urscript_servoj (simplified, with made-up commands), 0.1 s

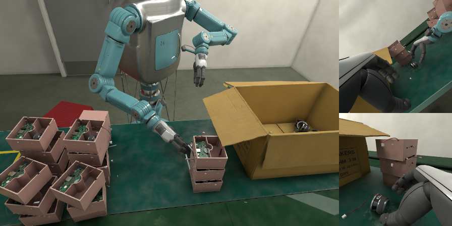R joints -4 29 9 103 -144 29 -138, 516 -364 46, 53 48 -70, 79 -58 20, 55, tips 15 12 124, 21 81 125, 4 82 125. L joints 73 21 -86 123 25 -62 62, 400 -97 178, 12 -29 -95, -65 70 -30, 50, tips 15 -14 124, 21 -79 126, 4 -79 125. Torso joints 274. Camera 815 -886 671, -46 64 -62, 79 61 3
right: servoj([-0.0626, 0.4978, 0.1487, 1.7985, -2.5106, 0.5071, -2.4006])
right: rq_move(109)
right: set_thumb([0.015, 0.012, 0.124])
right: set_index([0.021, 0.081, 0.125])
right: set_middle([0.004, 0.082, 0.125])
left: servoj([1.2822, 0.3634, -1.4967, 2.1459, 0.4389, -1.0770, 1.0805])
left: rq_move(123)
left: set_thumb([0.015, -0.014, 0.124])
left: set_index([0.021, -0.079, 0.126])
left: set_middle([0.004, -0.079, 0.125])
set_torso([0.274])

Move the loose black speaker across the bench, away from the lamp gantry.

right: servoj([-0.0239, 0.4511, 0.1194, 1.7493, -2.5579, 0.4878, -2.4065])
right: set_thumb([0.015, 0.011, 0.124])
right: set_index([0.021, 0.082, 0.125])
left: set_middle([0.004, -0.080, 0.125])
